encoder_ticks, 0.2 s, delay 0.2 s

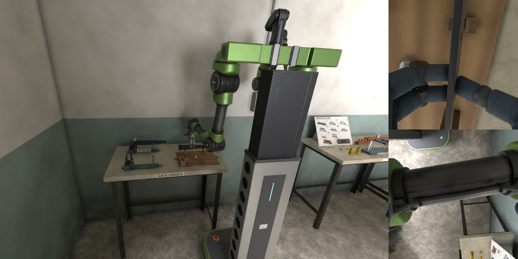R joints -3 78 129 -2 114 2, 271 -206 1545, 0 0 -100, 100 0 0, 126, tips 0 -75 146, 12 74 147, -12 74 147. L joints 13 0 100 7 -69 168, 496 310 905, -14 0 -99, 99 3 -14, 0, tips 0 8 128, 12 -8 130, -12 -8 130. Torso joints 747. Base. Camera -857 557 1584, 92 -18 -35, -18 -98 5
2012,2930,3512,2023,3344,2066,126,0,-75,146,12,74,147,-12,74,147,2199,2052,3184,2124,1267,3955,0,0,8,128,12,-8,130,-12,-8,130,747,0,0,2048

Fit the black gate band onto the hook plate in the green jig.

2013,2930,3512,2024,3344,2066,126,0,-75,146,12,74,147,-12,74,147,2199,2054,3206,2123,1242,3957,1,0,-8,115,12,5,122,-12,6,121,747,0,0,2048
